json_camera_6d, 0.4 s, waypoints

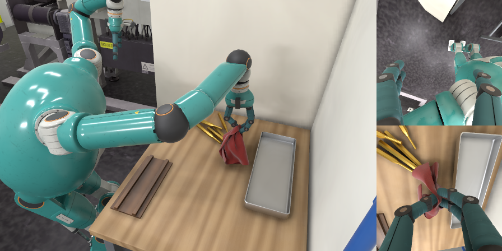R 176 7 951, 12 82 56, 95 6 -30, 0, tips 0 -9 143, 12 4 145, -12 5 145. L -316 -330 1237, -11 81 58, 14 59 -80, 126, tips 0 75 145, 12 -74 147, -12 -74 147. Base. Camera 1583, 1 -80 -60
{"right": {"position": [0.176, 0.007, 0.951], "rotation": [0.284, -0.571, 0.771, 0.951, 0.063, -0.303], "gripper": 0.000, "thumb": [0.000, -0.009, 0.143], "index": [0.012, 0.004, 0.145], "middle": [-0.012, 0.005, 0.145]}, "left": {"position": [-0.316, -0.330, 1.237], "rotation": [0.984, 0.011, 0.179, 0.139, 0.589, -0.796], "gripper": 0.126, "thumb": [0.000, 0.075, 0.145], "index": [0.012, -0.074, 0.147], "middle": [-0.012, -0.074, 0.147]}, "base": [0.000, 0.000, 0.000]}

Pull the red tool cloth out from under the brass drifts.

{"right": {"position": [0.233, 0.043, 0.914], "rotation": [0.338, -0.561, 0.756, 0.925, 0.049, -0.376], "gripper": 0.000, "thumb": [0.000, 0.009, 0.134], "index": [0.012, -0.009, 0.137], "middle": [-0.012, -0.010, 0.138]}, "left": {"position": [-0.316, -0.331, 1.237], "rotation": [0.984, 0.011, 0.179, 0.139, 0.589, -0.796], "gripper": 0.126, "thumb": [0.000, 0.075, 0.145], "index": [0.012, -0.074, 0.147], "middle": [-0.012, -0.074, 0.147]}, "base": [0.000, 0.000, 0.000]}
